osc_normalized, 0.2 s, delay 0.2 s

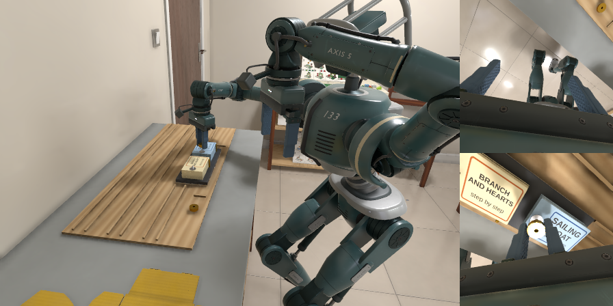R 428 -275 92, 0 1 -100, 38 -93 0, 26. L 357 215 309, 0 0 -100, 0 -100 0, 110. Base. Camera 619 758 560, -25 -87 -43, -96 27 2

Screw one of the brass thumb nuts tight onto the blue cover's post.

[0.000, 0.000, -0.023, 0.000, 0.000, 0.000, 1.00, 0.000, 0.000, 0.000, 0.000, 0.000, 0.000, -1.00, 0.000, 0.000, 0.000]
